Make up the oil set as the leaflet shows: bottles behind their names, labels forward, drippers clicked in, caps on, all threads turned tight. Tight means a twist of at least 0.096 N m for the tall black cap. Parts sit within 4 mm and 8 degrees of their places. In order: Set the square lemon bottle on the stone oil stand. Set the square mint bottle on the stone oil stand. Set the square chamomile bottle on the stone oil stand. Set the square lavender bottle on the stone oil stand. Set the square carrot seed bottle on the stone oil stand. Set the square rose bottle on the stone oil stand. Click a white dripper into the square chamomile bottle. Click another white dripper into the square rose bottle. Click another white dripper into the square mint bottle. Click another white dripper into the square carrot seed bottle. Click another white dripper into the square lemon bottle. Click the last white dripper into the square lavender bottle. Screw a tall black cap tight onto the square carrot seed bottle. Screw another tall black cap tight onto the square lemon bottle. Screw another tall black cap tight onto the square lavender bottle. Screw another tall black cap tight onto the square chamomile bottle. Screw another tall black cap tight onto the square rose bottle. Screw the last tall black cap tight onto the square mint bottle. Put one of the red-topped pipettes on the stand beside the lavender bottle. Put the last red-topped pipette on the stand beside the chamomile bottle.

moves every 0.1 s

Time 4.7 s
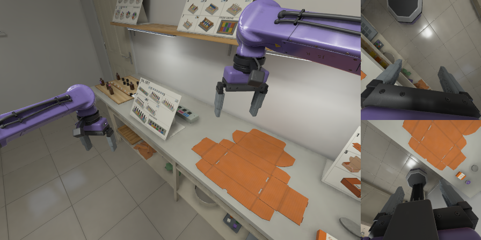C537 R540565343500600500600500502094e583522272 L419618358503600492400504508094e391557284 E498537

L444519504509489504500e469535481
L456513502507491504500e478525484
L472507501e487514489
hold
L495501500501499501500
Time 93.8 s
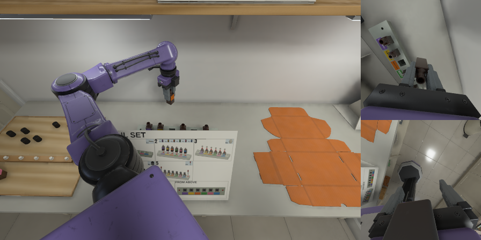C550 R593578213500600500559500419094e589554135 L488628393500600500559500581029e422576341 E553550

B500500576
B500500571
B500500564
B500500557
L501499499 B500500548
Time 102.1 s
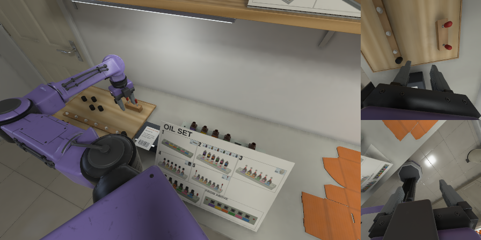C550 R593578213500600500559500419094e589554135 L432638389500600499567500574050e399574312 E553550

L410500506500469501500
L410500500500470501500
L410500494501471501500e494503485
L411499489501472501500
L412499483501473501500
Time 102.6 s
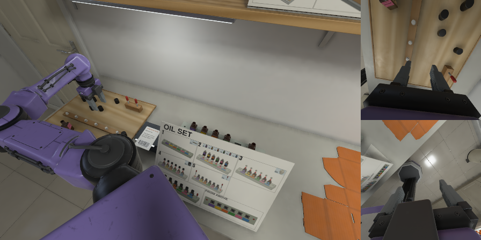C550 R593578213500600500559500419094e589554135 L396638389500600500531500595050e397574306 E553550

L414500477500474501500
L416502471500476501500e497504490
L421504467500479501500e498508492
L431509468500482501500
L444514471500486501500
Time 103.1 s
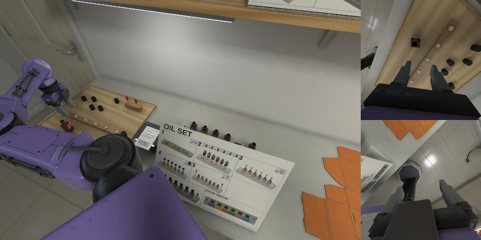C550 R593578213500600500559500419094e589554135 L363638379500600500499500600050e396576302 E553550

L464518480500491501500
L481519489
L493514496
hold
hold
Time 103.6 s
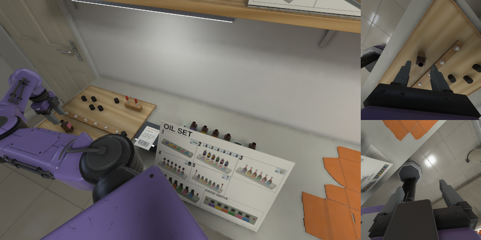C550 R593577213500600500559500419094e589554135 L354644373500600500491500600050e396578302 E553550

hold
hold
L500510499
L500520499
L500531500
L500536500
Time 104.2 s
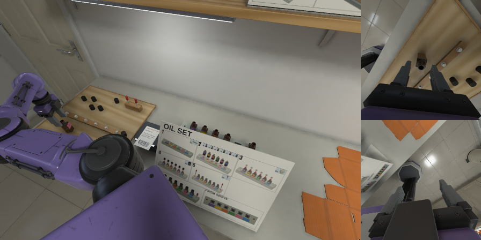C550 R593578213500600500559500419094e589554135 L354649373500600500491500600050e396580303 E553550

L499534500
L500527500e504516503
L500516500
hold
hold
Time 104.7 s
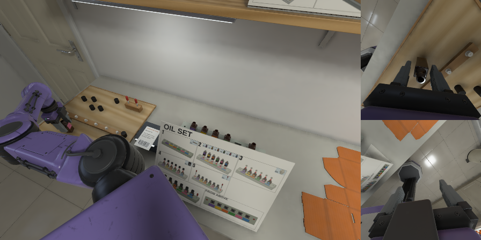C550 R593578213500600500559500419094e589554135 L354660373500600500491500600050e398586304 E553550

hold
L500500500
hold
L500500500500500500470
hold
hold
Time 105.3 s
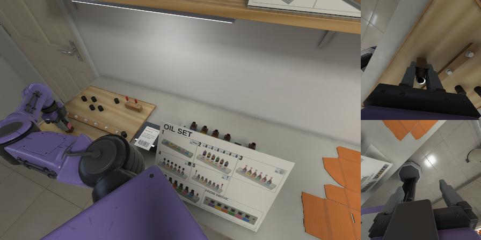C550 R593578213500600500559500419094e589554135 L354660373500600500491500600029e398586304 E553550

hold
L501494500
L501484501
L504468503500504500500
L510451507500511500500
L523442516500520500500e497476496
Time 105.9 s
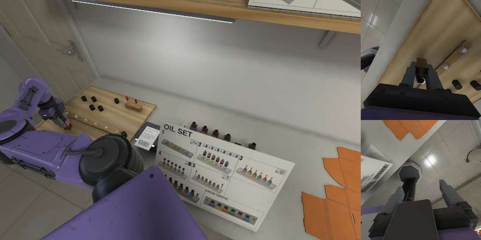C550 R593578213500600500559500419094e589554135 L355652374499600500495500600029e397582303 E553550

L538442526500527499500e499478504
L553451535500533499500e502484511
L565465541499537499500e505489517
L573478542500541500500e506495520
L579489539500543500500e507500521
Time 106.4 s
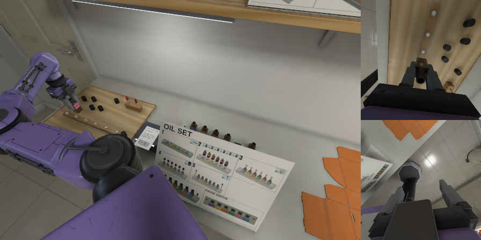C550 R593578213500600500559500419094e589554135 L375634387500600500539501592029e397575306 E553550

L582495533500544500500e507502521
L584498527500545499500e508504520
L586499521500546499500e509505521
L587499515500547499500e509506520
L588500508500547499500
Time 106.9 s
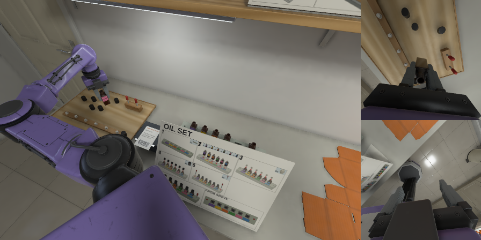C550 R593578213500600500559500419094e589554135 L409632398500600500586500552029e401577314 E553550

L588500501500546500500
L588499495500544499500
L588499489500542499500
L587500483499540499500
L586500478499537500500
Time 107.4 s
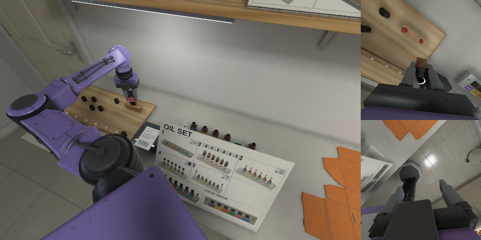C550 R593578213500600500559500419094e589554135 L444633396500600500600500493029e405578322 E553550

L586500473500533500500
L585499470500527499500
L584499466500520499500
L583499464
L582500461
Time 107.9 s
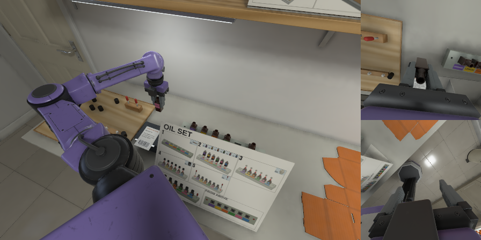C550 R593578213500600500559500419094e589554135 L478633384499600500591501458029e412577332 E553550

L581500460
L580500459
L580500458
L580500458
L581500458
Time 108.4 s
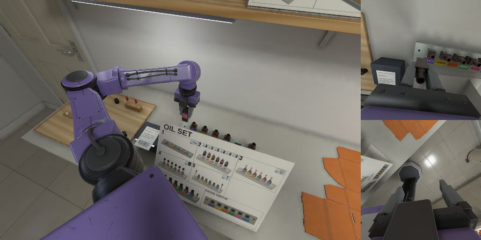C550 R593578213500600500559500419094e589554135 L510633367499600500590501457029e429575346 E553550

L581499460
L582499461e575497526
L583499463
L585500466
L583505470
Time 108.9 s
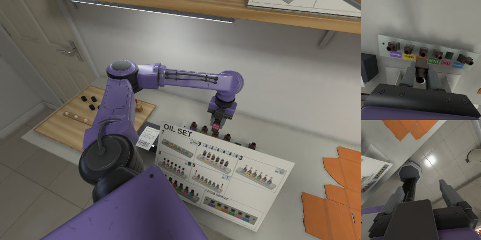C550 R593578213500600500559500419094e589554135 L543633352499600500590501457029e459573356 E553550

L578515475e579504498
L564527482e563513493
L545540489
L526542495
L512537499
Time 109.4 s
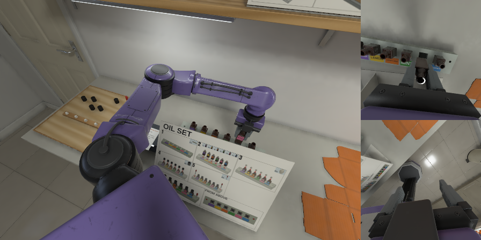C550 R592578213500600500559500419094e588554135 L566643344499600500590501457029e484577354 E553550

L504525501
L500514502
hold
hold
hold
